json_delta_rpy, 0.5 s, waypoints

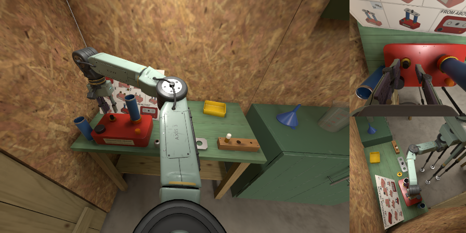R 705 378 950, 1 0 -100, 1 -100 0, 37. Base. Head 5 43. Camera 239 7 1354, 73 6 -68, 9 -100 0

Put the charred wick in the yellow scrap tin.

{"arm": {"position": {"x": -6.9, "y": 5.2, "z": -9.8}, "rotation": {"roll": 0.2, "pitch": 0.3, "yaw": 0.0}}}
